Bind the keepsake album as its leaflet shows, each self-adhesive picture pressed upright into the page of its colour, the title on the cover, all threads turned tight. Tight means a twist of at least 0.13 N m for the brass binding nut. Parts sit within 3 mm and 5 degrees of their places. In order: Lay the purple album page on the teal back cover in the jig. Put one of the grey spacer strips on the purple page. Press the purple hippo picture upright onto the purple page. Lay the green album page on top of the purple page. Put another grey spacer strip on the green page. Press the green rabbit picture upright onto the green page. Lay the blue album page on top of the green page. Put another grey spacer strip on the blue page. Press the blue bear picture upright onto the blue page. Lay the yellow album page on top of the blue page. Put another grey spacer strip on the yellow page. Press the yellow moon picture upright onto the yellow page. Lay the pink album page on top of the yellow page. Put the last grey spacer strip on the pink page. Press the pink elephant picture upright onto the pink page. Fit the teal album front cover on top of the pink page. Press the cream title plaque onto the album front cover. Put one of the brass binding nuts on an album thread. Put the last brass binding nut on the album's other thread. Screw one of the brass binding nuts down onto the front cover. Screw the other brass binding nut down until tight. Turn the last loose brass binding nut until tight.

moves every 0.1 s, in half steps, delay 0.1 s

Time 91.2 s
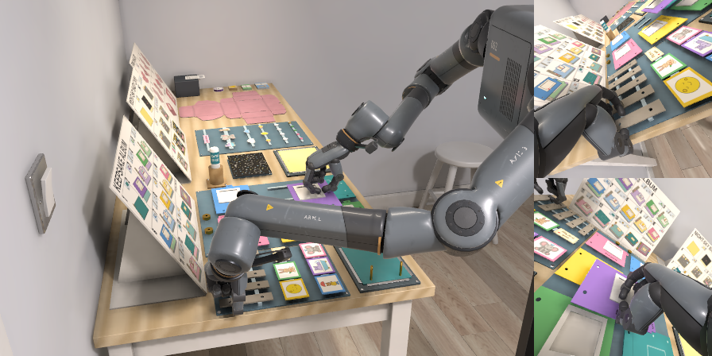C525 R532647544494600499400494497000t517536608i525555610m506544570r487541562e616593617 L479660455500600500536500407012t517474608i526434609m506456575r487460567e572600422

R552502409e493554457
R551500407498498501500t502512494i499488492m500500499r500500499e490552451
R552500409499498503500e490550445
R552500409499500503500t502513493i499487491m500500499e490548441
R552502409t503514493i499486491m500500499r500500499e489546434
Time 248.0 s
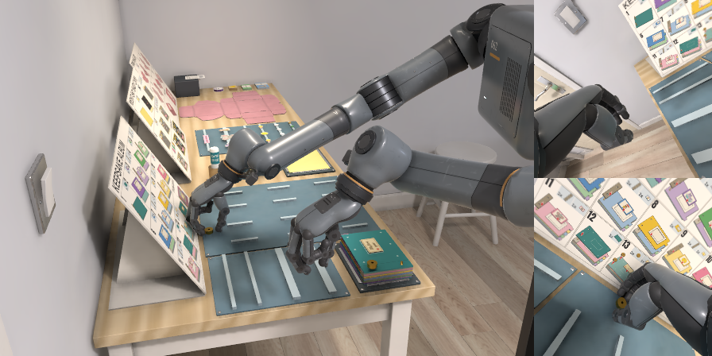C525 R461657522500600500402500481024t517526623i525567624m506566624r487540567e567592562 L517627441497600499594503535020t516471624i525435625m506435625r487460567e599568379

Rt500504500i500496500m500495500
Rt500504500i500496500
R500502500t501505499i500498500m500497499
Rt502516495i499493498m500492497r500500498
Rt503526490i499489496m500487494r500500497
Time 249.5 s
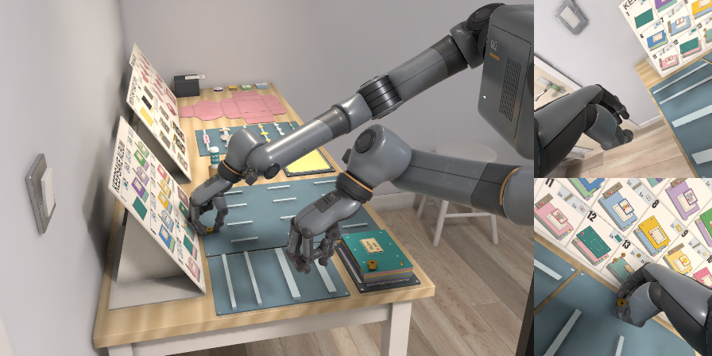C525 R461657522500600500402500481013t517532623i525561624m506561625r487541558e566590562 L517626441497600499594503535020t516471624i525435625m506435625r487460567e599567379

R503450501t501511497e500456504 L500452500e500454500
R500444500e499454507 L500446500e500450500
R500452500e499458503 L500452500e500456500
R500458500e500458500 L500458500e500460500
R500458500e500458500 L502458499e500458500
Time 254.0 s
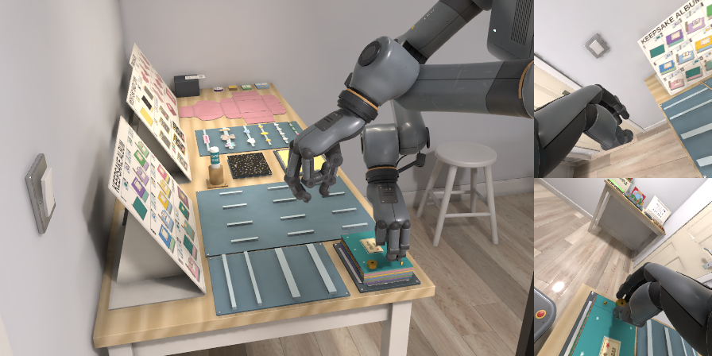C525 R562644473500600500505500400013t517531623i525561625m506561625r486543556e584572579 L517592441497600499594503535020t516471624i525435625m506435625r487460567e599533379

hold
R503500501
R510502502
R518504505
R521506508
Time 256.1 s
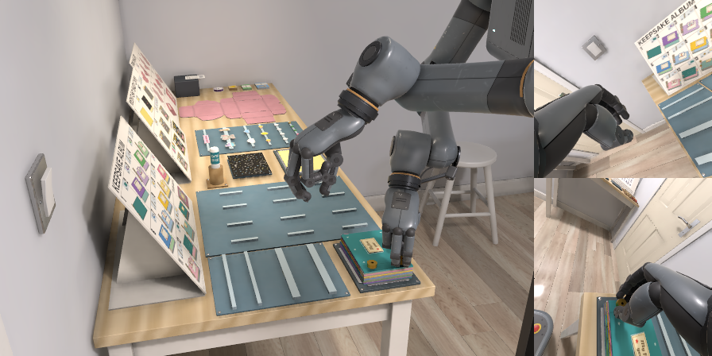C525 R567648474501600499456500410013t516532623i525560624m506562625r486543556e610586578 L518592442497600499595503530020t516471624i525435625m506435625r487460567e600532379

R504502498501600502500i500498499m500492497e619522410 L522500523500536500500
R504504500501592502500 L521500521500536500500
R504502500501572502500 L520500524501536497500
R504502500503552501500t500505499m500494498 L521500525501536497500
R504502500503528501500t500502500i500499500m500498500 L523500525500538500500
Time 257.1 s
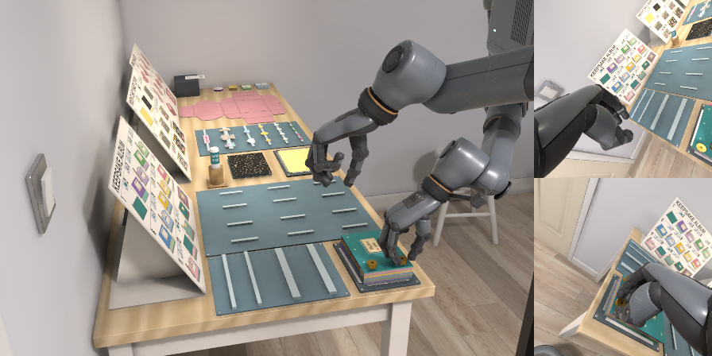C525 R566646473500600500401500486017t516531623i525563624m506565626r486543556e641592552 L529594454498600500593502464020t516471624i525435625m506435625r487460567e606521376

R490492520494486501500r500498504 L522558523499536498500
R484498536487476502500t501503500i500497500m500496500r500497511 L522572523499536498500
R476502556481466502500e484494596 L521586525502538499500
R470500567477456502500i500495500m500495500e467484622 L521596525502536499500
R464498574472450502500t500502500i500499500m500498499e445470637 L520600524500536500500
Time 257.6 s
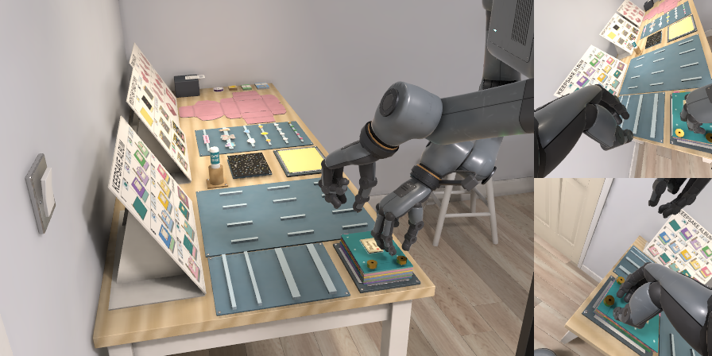C525 R564645480500600491405497469017t517531623i525563625m506564625r487540565e640592566 L535611460499600500575501434020t516471624i525435625m506435625r487460567e604531377

R463498575472450502500t501511497i500495498m500494497r500500498e425452640 L520600524500536500500
R465500567475456503500t500500501i500499500m500499500r500501500e418440621 L519592522499536498500
R473504555479466503500t501505498i500496499m500497499r500500499e418438592 L519580522499536498500
R480508538485476501500t499496501i500502501m500501501r500500501e435450559 L521566521500536500500
R487510524491486500500t500503499i500499500m500499500e455466532 L521552521502534499500
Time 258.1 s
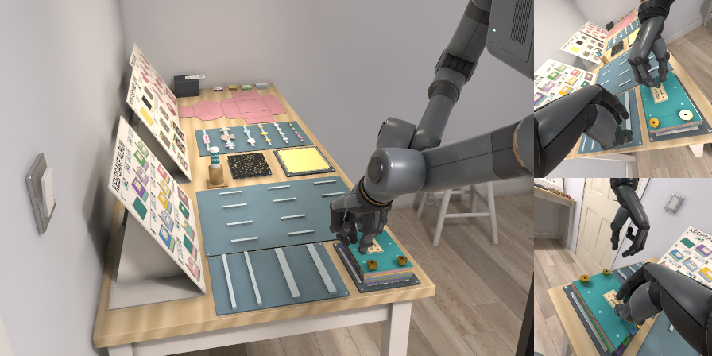C525 R556645497505595470426483435007t517536623i525559624m506560624r487541566e621579598 L540636467500600500548500412020t516471624i525435625m506435625r487460567e596542383

R496506511t499497501i500502501m500501501e476482514 L516532515500526500500
R500502504500498500500t500502500i500499500m500499500e491494504 L511518508500516500500
Rt500497501i500501500m500501500e498500501 L507508506500508500500
Ri500501500m500501500
R500500500m500501501
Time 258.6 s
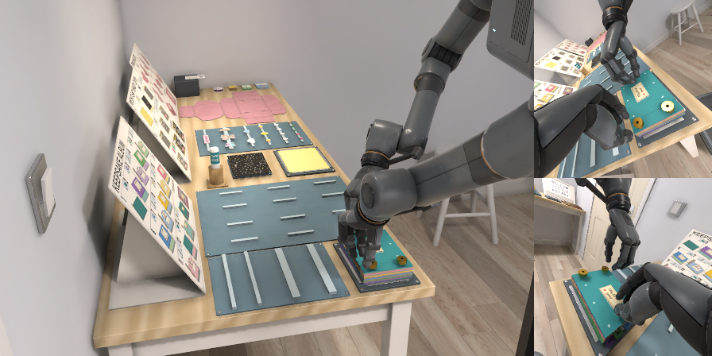C525 R555646501507594466430481431007t517536623i525559624m506559624r487540567e615575602 L544645471500600500529500404020t516471624i525435625m506435625r487460567e587543388

hold
R500502500 L500502500
R502506499 L499512498
R504512498 L499522498
R501512497 L507520492
R498508496 L516512486
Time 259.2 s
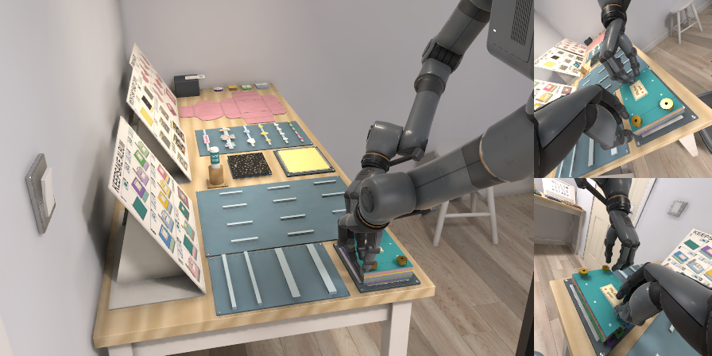C525 R555648500507594467430481431010t517534623i525560624m506560625r487540567e616575602 L544647471500600500529500404020t516471624i525435625m506435625r487460567e587544388

L531506490
L545504501499500498500
L551502509499500498500
L541500516i499506499
Rt499499501 L515502526
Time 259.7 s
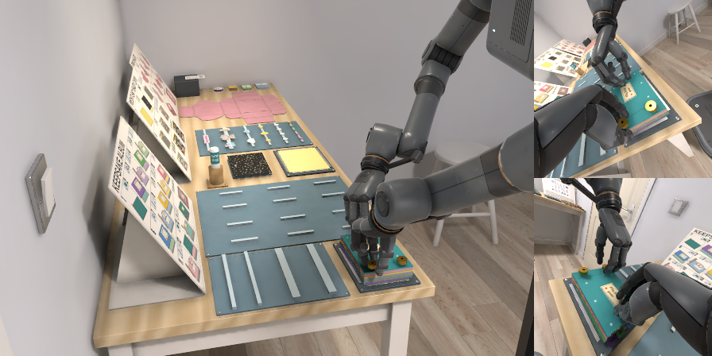C525 R554648500507594466430481431010t517534623i525560624m506560625r487540567e615576601 L551649470500600500529500404023t516471624i525433625m506431626r487460567e593547386

L479502534i500501500m500506499
L455500521i500499500m500502500
R498504501t500498500 L446500499m500500499
Rt500498500 L454500478m500499500
L470498470t495491498
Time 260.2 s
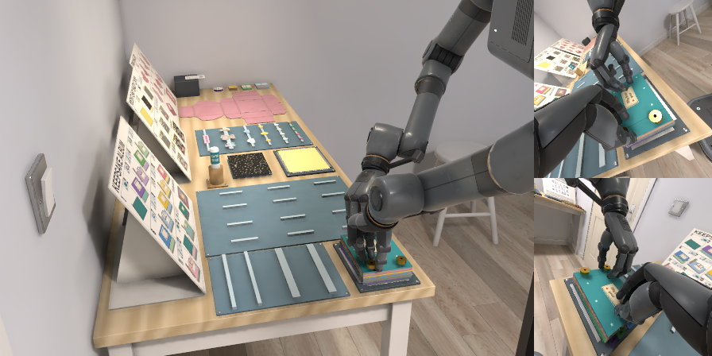C525 R555648500507594467430481431009t517535624i525560624m506560625r487540567e615576601 L548649475501600500529499404027t521479625i525436625m506436624r487460567e589549389

Rt500497501 L499500470t498492498
L518500472t500498500
L532500487
L542500504
L547502511i499506499
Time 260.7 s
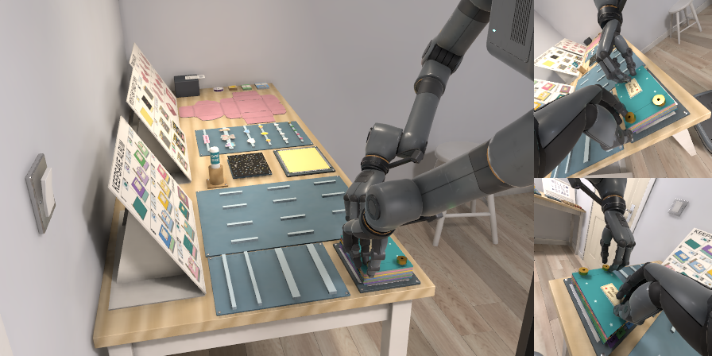C525 R554648500507594466430481431010t518534624i525560624m506560625r487540567e615576601 L547649469500600500529500404022t516471624i526429626m506435625r487460567e590545387

Rt498497500 L541500516i499507499
L516502528i500503499
L480502534i500500499m500506498
L452500520i500499500m500502499
Rt499497501 L446500499
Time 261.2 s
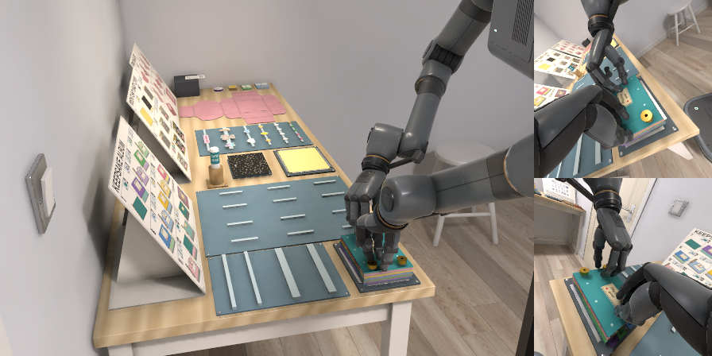C525 R555648500507594467430481431010t516534623i525560624m506560625r487540567e615576601 L552649475500600500529500404019t517471624i525436624m506435625r487460567e594550388

L455500479m500499500e463470506
L470498470t494492498e477466498
Rt500497501 L497500470t497492498e499476489
L518500472t500498499
L534500488t501500500
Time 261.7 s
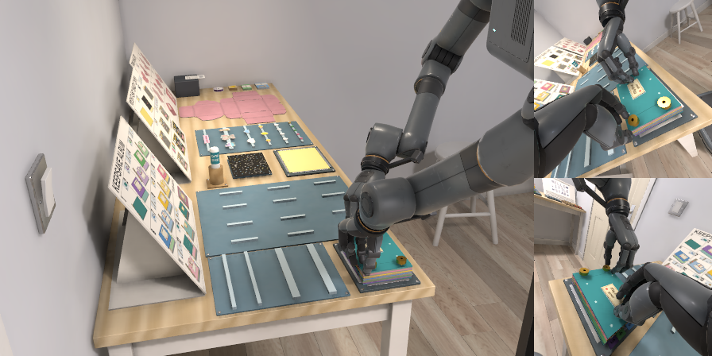C525 R554648500507594466430481431011t517533624i525560624m506560625r487540567e615576601 L544649470500600500529500404020t516471623i525435625m506435624r487460567e587545389

L542500504
L550502512i499506499
L541502516t500501500i499507498m500501500
L515504526i500503499m500505499
L479500534i500500501m500506499
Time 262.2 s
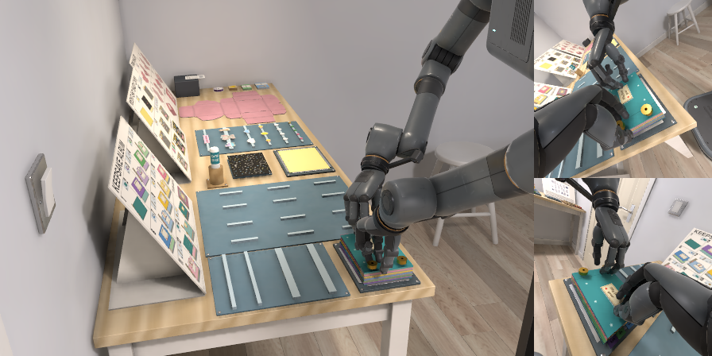C525 R554648500507594466430481431010t517534624i525560624m506560625r487540567e615576601 L554649471500600500529500404022t517471623i525435624m506430625r487460567e595548386

L455500521i500499501
L446500499i500499500m500501500
L455500479m500499500
L470500470t495491499
Rt499496500 L499500470t498492499
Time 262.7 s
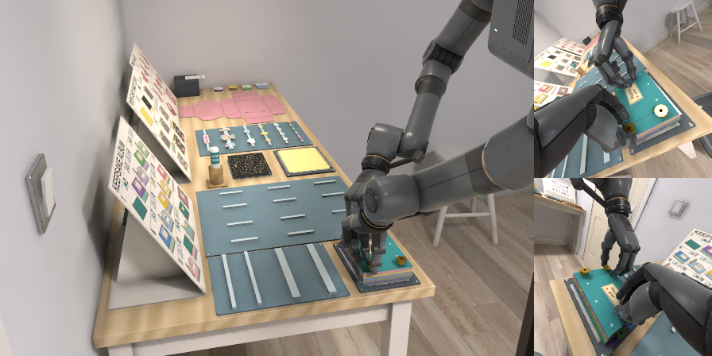C525 R555648500507594467430480431010t516534624i525560624m506560625r487540567e615576601 L545649473500600500529500404025t518477624i525435624m506436625r487460567e588547390

L518500472t500498500
L534500488
L542500504
L547502511i499507499
Rt498497501 L541502516t500501500i499507499
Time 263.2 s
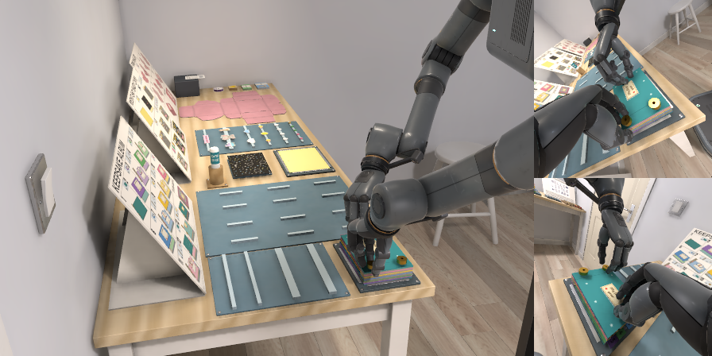C525 R554648500507594466430481431011t517533623i525560624m506560625r487540567e615576601 L549649470500600500529500404022t517471623i526430625m506434625r487460567e592546386

L516502528m500505499
L481500535i500499500m500506498
Rt499497501 L455500521i500499500m500502499
L447502501i500499500
L459498493
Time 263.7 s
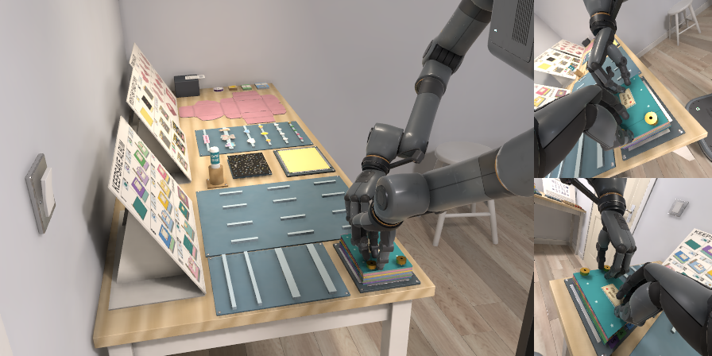C525 R555648500507594466430481431011t516533623i525560624m506560625r487540567e615576601 L549649475501600500529499404024t521477624i525436624m506436624r487460567e590549389

L474498497t494491499m500499501
Rt500497501 Lt497489498
Lt499490498
L501498502t501492498
L498498487t502493499
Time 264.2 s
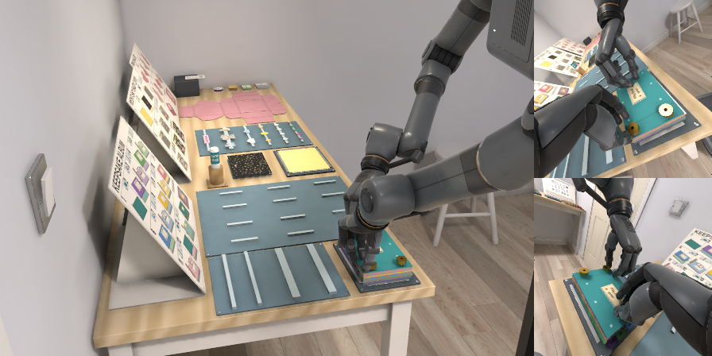C525 R554648500507594467430481431011t517533624i525560624m506560625r487540567e615576601 L545649474500600500529500404021t514472623i525435624m506435625r487460567e588548390

L497500475t503494499
L505500469
L518500472t501503501
L530500488t501505501
L541502503
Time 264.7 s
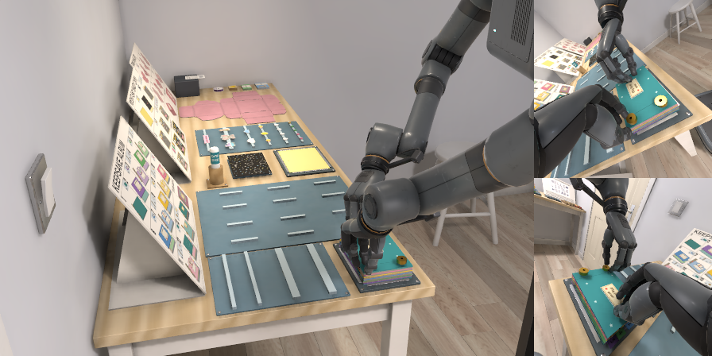C525 R554648500507594466430481431010t517533624i525560624m506560625r487540567e615576601 L546649469500600500529500404017t516467623i525432625m506435625r487460567e589544388

L549504510i499506499
L541502516t500501500i499507499m500501499
L517504527m500506498
L480502534i500501500m500506498
Rt498497500 L453500522i500499500
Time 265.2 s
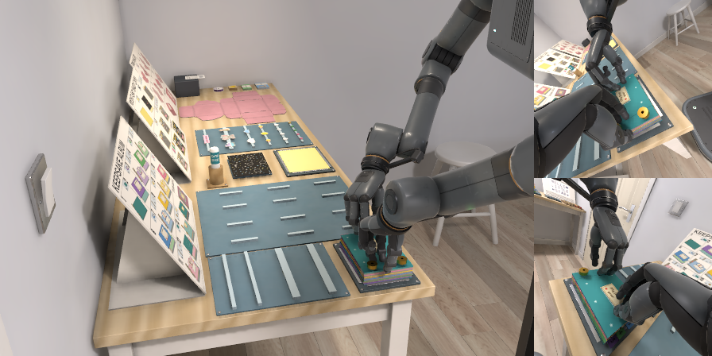C525 R555648500507594467430481431010t517534624i525560624m506560625r487540567e615576601 L554649473500600500529500404020t517471623i525436625m506434625r487460567e595549386

L445500500m500500501
L455498479m500499500
Rt499497501 L470498470t494492499i500499500
L499502470t497492499
Rt500498501 L516500473t499498500
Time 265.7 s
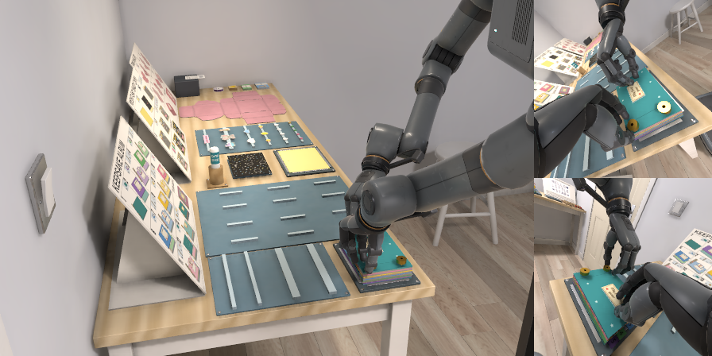C525 R555648500507594466430481431011t516533623i525560624m506560625r487540567e615576601 L544649472500600500529500404021t517473624i525435624m506435624r487460567e588546389

L532500489
L544500504t501501500
L550502512i499506499
L541502516i499507499m500501500
L515502526i500503500m500506499
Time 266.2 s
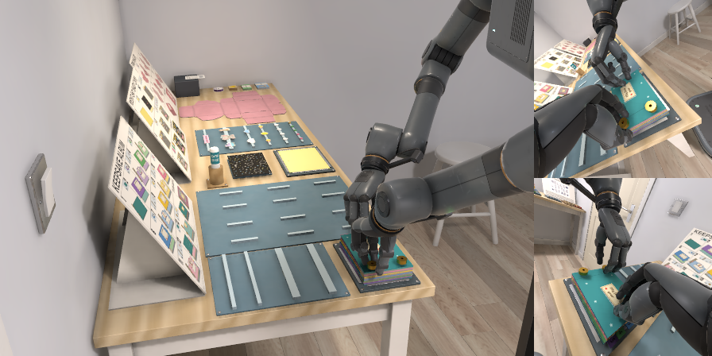C525 R554648500507594466430481431010t517534624i525560624m506560625r487540567e615576601 L553649471500600500529500404022t517471624i525435625m506430626r487460567e596548386

Rt498497500 L480502534i500500501m500506499
L453500522i500499500m500502500
L446500499
L454500478m500499500
L470498470t494492499i500499500
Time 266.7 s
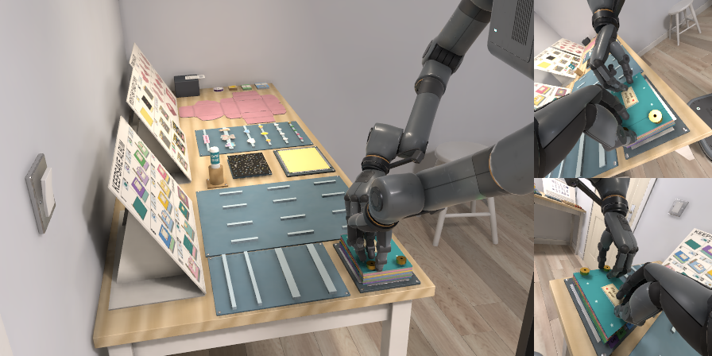C525 R555648500507594467430481431010t516534623i525560624m506560625r487540567e615576601 L547649474501600500529499404027t521479625i525436624m506436625r487460567e589548389

Rt500497501 L499500470t497492498
L516500473t499498499
Rt499498501 L532500487t501500500
L544500504
L550502512i499507499
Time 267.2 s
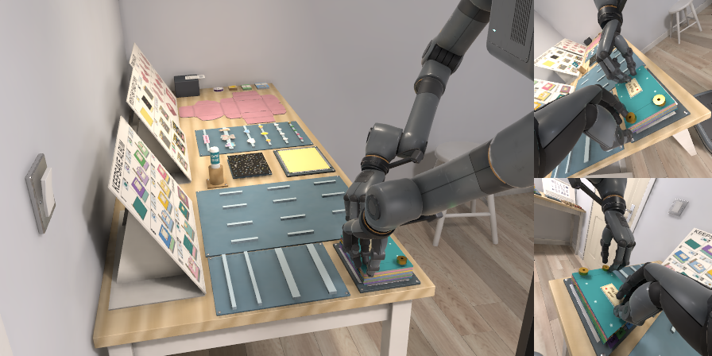C525 R554648500507594466430481431010t517533624i525560624m506560625r487540567e615576601 L547649469500600500529500404022t516470623i526429626m506435625r487460567e591545387

L541502516i499508499
L517504527i500503499m500506498
L480502534i500499500m500506498
L453500522
L446500499m500500501
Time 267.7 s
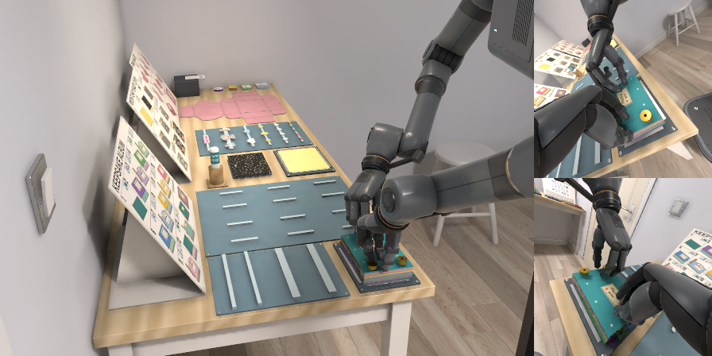C525 R555648500507594467430481431010t516534624i525560624m506560625r487540567e615576601 L552649475500600500529500404019t517471624i525436624m506435624r487460567e594551388

L455500479
L470498470t494493498m500499500
L497500470t496492498
L518500472t499498500
L532500487
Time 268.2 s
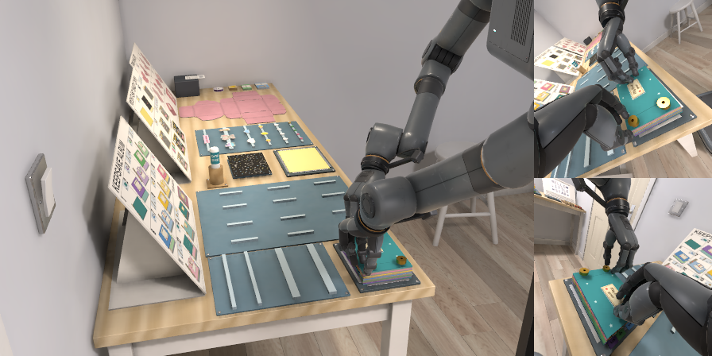C525 R554648500507594466430481431011t517533624i525560624m506560625r487540567e615576601 L545649470500600500529500404020t516471623i525435625m506435624r487460567e589546388

Rt498498500 L543500502
L548502513t501501500i499507498
L542502518i499508498
L517504527i500503500m500506499
L480502532i500500501m500506499
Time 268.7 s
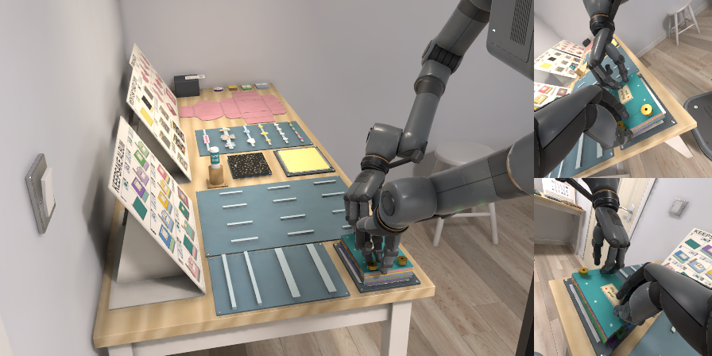C525 R554648500507594466430481431010t517534624i525560624m506560625r487540567e615576601 L554649471500600500529500404022t517471624i525436624m506431625r487460567e596549386

L447504519i500499501m500502500
L436506495i500499500m500499500
L448504485t497496499
Lt494490498i500498500
Li500498500
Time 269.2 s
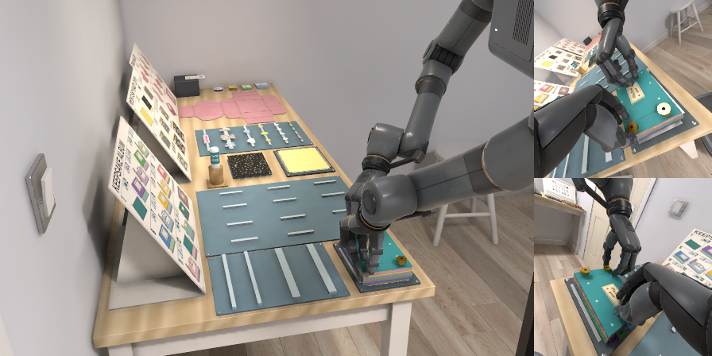C525 R555648500507594466430480431010t516534623i525560624m506560625r487540567e615576601 L544649473500600500529500404023t518476624i525436624m506435624r487460567e588548390

L500504500t500499500i500497501
L500502500
L500494500i500496501
Rt500497501 L500486500
L504480500i500499500
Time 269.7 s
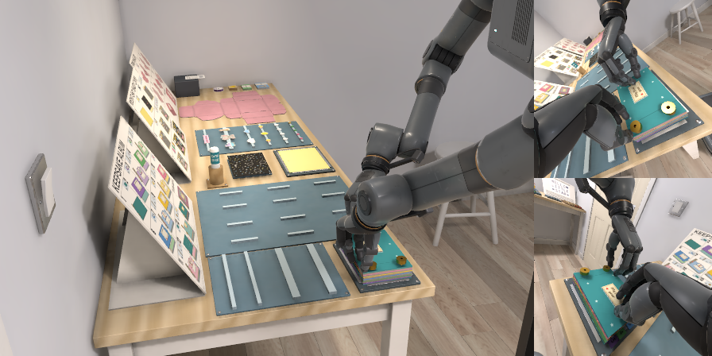C525 R555648500507594466430481431010t516533623i525560624m506560625r487540567e615576601 L543649474500600500529500404021t516471623i525434625m506435625r487460567e588548390

L511480499i500501500
L529488500i500502500
L545496501
L555500500
L558500501
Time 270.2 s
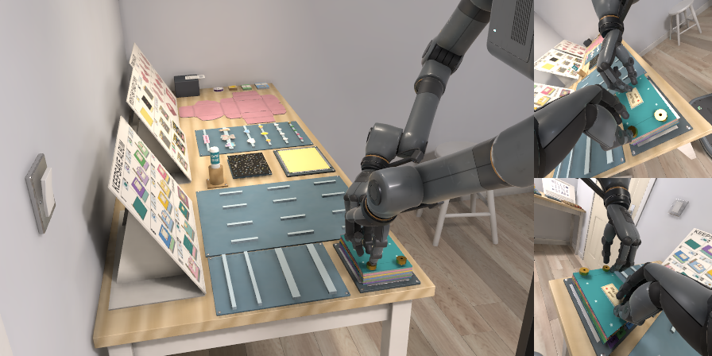C525 R554648500507594466430481431010t517533624i525560624m506560625r487540567e615576601 L551645474500600500529500404020t517471623i525435625m506435625r487460567e595548386

L546500503
Rt499498500 L528500502
L513500500
hold
hold
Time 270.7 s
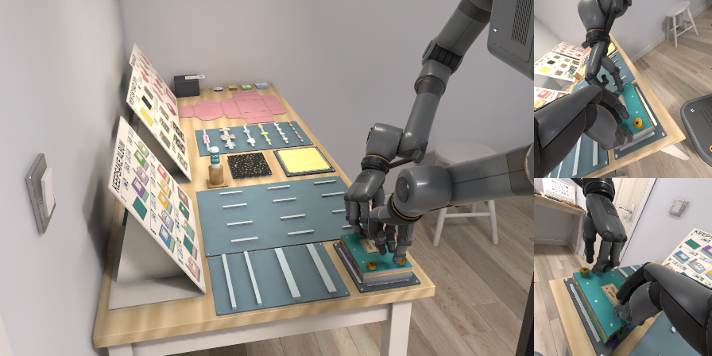C525 R555648500507594467430481431010t517533623i525560624m506560625r487540567e615576601 L559645474500600500529500404020t517471623i525435625m506435625r487460567e600549384

hold
L499514498
L498526496
L506522488
L515512484
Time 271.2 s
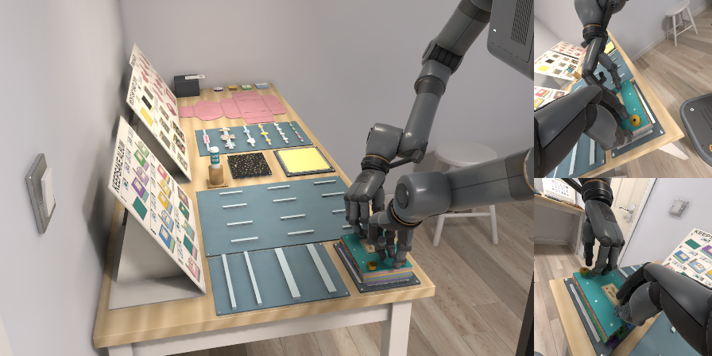C525 R554648500507594466430481431010t517533623i525560624m506560625r487540567e615576601 L560649473500600500529500404020t517471623i525435625m506435625r487460567e600551385

Rt499498501 L529506491
L543502502
L551502509
L543502515i499507498
L516502528i500503499m500505499
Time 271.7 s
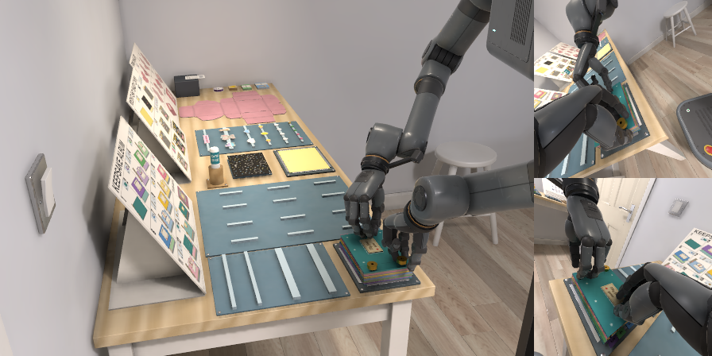C525 R555648500507594466430481431010t517534624i525560624m506560625r487540567e615576601 L569649474500600500529500404022t517471623i525435625m506430626r487460567e608553384

L480502534m500507498
L454502520i500499500
Rt499497501 L446500499m500501500
L455500479m500499500
L468500471t495491498i500500501m500501500
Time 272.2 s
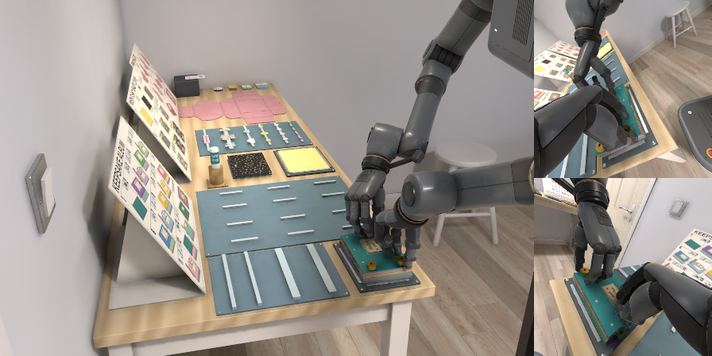C525 R555648500507594467430480431010t516534624i525560624m506560625r487540567e615576601 L562650477501600499530499404027t520479625i525436624m506436624r487460567e603555387

Rt500497500 L496502469t499489498i500503500m500502500r500500498
L515500471t500499500i500499500m500499500r500501500
Rt499497500 L533500485i500499500r500500501
L544502504r500500501
L551504514i499506499
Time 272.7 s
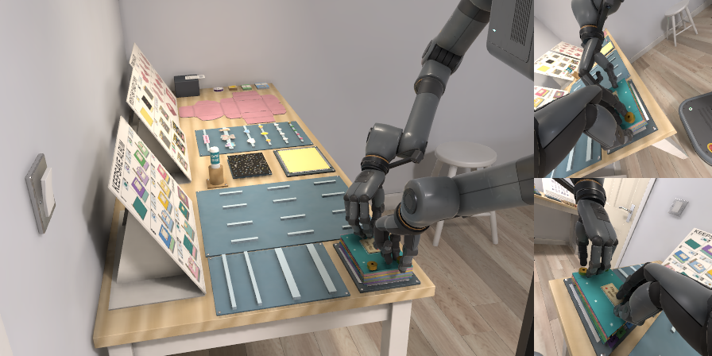C525 R554648500507594466430481431010t517534623i525560624m506560625r487540567e615576601 L563649472500600500529500404022t517471623i526428626m506436624r487460567e603551384

L541502516i499508498
L517502527i500504499
L483502535i500501500m500506499
L455500521i500499501
L447500496m500500501
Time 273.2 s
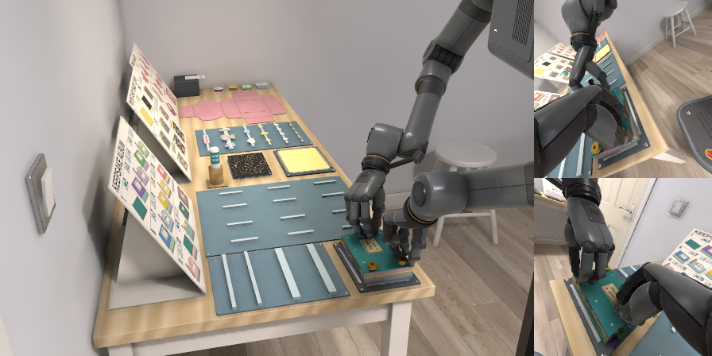C525 R555648500507594467430481431010t516533623i525560624m506560625r487540567e615576601 L566650479501600500529500404022t520475624i525436624m506436624r487460567e605556387

L454500478t496496499i500498500m500499500
L468500469
L497502470t497492499
L518502472t500498500
L533500486t501500500
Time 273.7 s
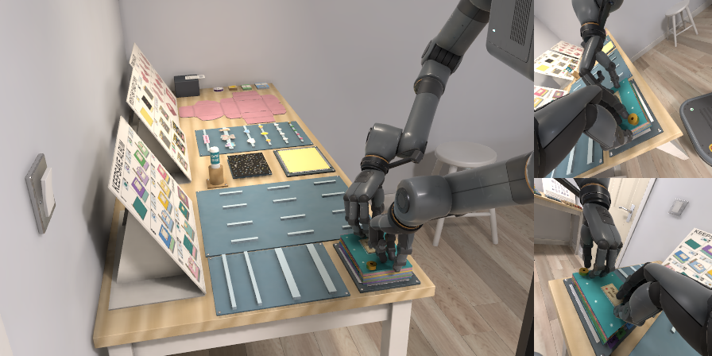C525 R554648500507594466430481431011t517533623i525560624m506560625r487540567e615576601 L560650472500600500529500404019t516470623i525434624m506435624r487460567e601552385

L544500504i500502500
L551502514i499506499
L541502516i499508499
L517504527
Rt498497501 L480502534i500501500m500506499
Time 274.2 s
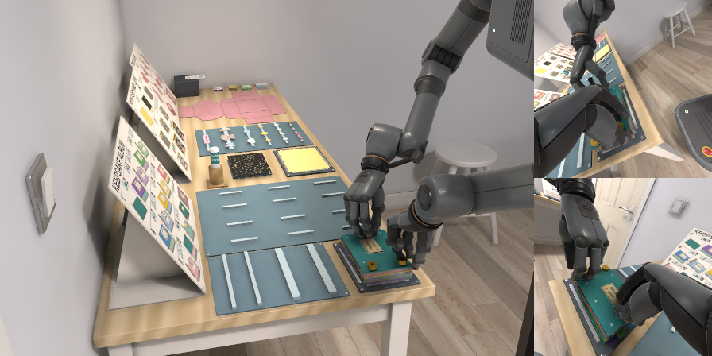C525 R554648500507594466430481431010t517533623i525560624m506560625r487540567e615576601 L570650475500600500529500404021t517471623i525436625m506432625r487460567e609554384

L454500520i500499500m500503500
L441498497
Rt500497501 L437498479500500504500i501493502m500498502
R494506501499502498500 L465500472t496494499m500498501
L494500469t498493499i500498500m500498500
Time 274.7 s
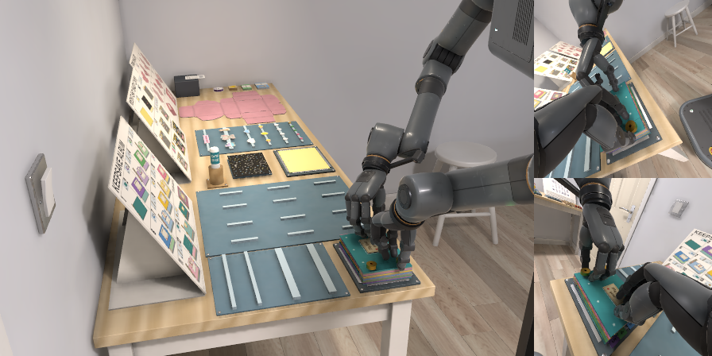C525 R555648500507594466430480431012t516532624i525560624m506560625r487540567e615576601 L560649476500600500529500404022t518474624i525435625m506437625r487460567e602554386

R501506502500500500500t499499500 L519502471t499498500
L535502486
Rt498499500 L541502503t500501500i500502500
L546502514i499507499
L540502519i499508499
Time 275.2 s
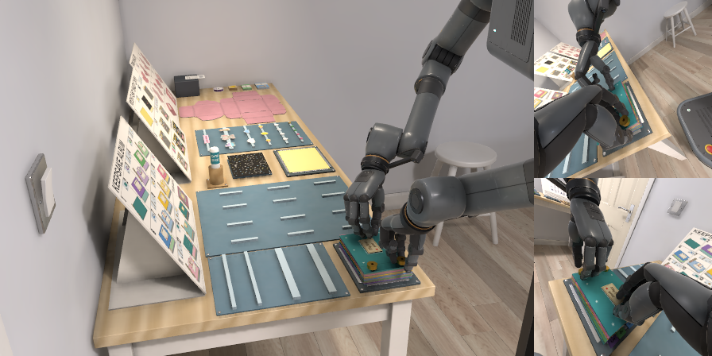C525 R554648500507594466430481431011t518533624i525560624m506560625r487540567e615576601 L565649473500600500529500404023t516471624i526430625m506432625r487460567e606552384

L518502529
Rt497499500 L480502534i500501500m500506498
L452500520i500499500
L442500499m500500501
L442498490i501494501m500497502
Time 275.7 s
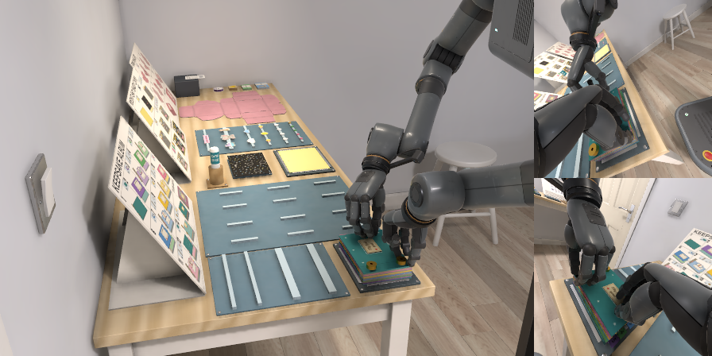C525 R555648500507594466430480431010t515534623i525560624m506560625r487540567e615576601 L568650479503600500528499404017t516473624i525440623m506438623r487460567e605557386

Rt500498500 L444498489i501493502
Rt501497501 Lt500497500i501492502m500495502
Rt501496501 Li501491503m500494503
Li501490503
R491508500t501497501 Lt500497499i501489502m500493503
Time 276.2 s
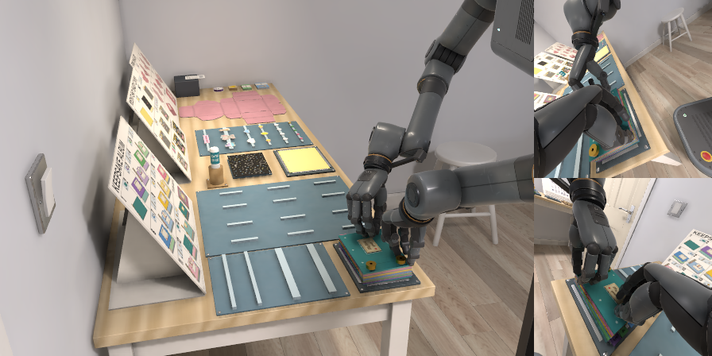C525 R556648500506594466430480431010t516534623i525560624m506560625r487540567e615576601 L567649479504600501527500404017t517472624i525440624m506438623r487460567e602555387

R491508500 L446504493i501488502m500493503
L455504495i501487502m500492503
L467502496i501487502
L477502498i501486503m500492504
L487502500t500498500i501488502m500492504
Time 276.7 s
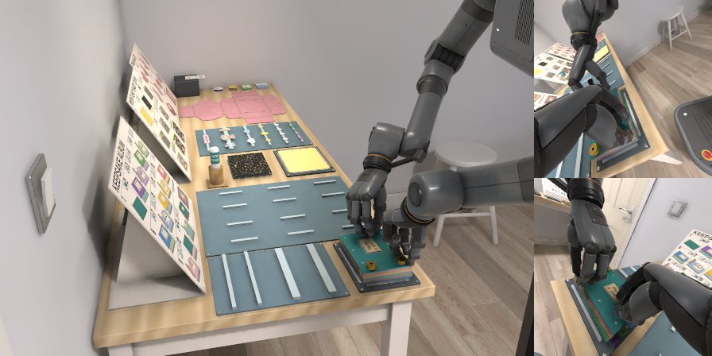C525 R555648500507594466430480431012t518532624i525560624m506560625r487540567e615576601 L566649478501600500528500404026t520474624i526428626m506433625r487460567e604555386

Rt499500500 L510502502i500504499m500499500
L515502499t496495499i499507499
Rt498501499 L516502497t497495499i499507499m500501500
Rt498501499 L512502492t498498500m500501500
L507502492t500501501m500502500
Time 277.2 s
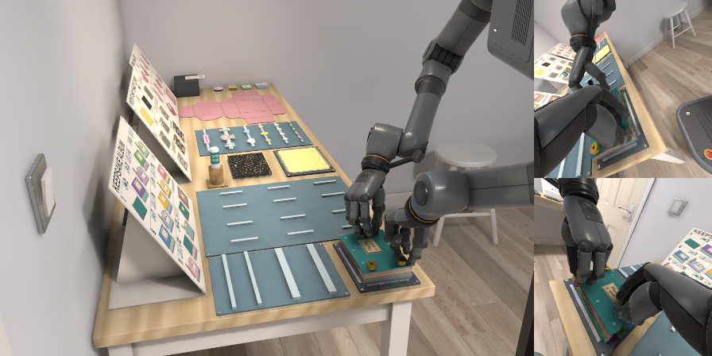C525 R555648500507594466430481431011t518533624i525560624m506560625r487540567e615576601 L569649478500600500529500404019t516469623i525434625m506432626r487460567e608556386

Rt498500500 Lt501502501
Rt498500500 Lt501502500m500502499
hold
Rt498500500
Lm500501500
L498500501
L488498497
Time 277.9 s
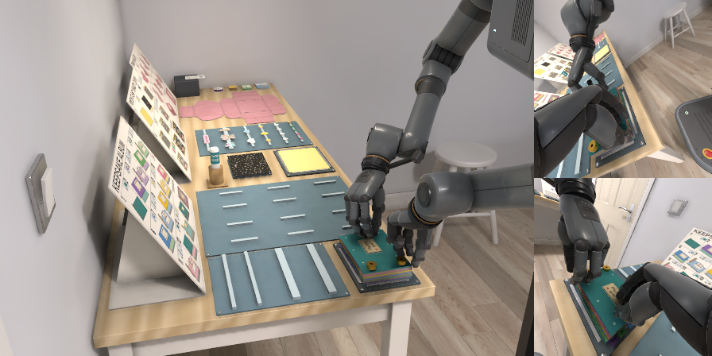C525 R555648500507594466430481431010t517534623i525560624m506560625r487540567e616576601 L569650477500600500529500404020t517471624i525434625m506435625r487460567e609556385

Rt498499501 L475498494
L465500492
L462500489
L463500491
L469500495
